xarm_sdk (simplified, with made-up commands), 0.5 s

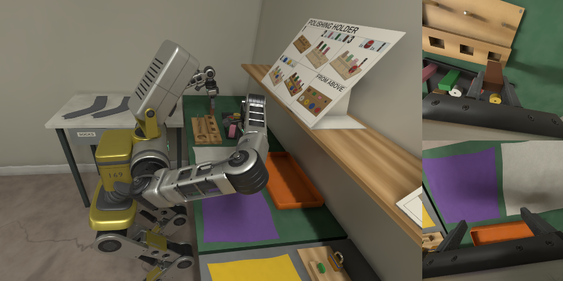R 394 -86 185, 0 0 -100, 0 100 0, 110. L 413 514 115, 17 -1 -99, 6 100 0, 34. Base. Camera 95 -673 661, 22 80 -55, 97 -22 8
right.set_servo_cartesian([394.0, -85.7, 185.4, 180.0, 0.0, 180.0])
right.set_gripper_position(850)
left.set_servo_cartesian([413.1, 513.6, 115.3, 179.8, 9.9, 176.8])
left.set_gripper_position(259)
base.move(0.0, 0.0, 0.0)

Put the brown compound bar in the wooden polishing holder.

right.set_servo_cartesian([394.0, -85.4, 185.3, 180.0, 0.0, 180.0])
left.set_servo_cartesian([402.9, 512.3, 97.6, 180.0, 9.8, 176.7])
left.set_gripper_position(182)
base.move(-0.1, 0.0, 0.0)
